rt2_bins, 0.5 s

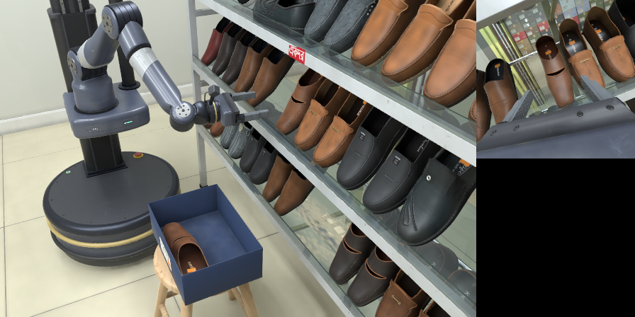R 623 394 828, 12 99 1, 99 -12 -9, 98. Camera 1654 -138 1389, -77 35 -54, 42 91 -2

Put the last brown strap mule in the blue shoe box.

0 128 142 129 133 123 138 29
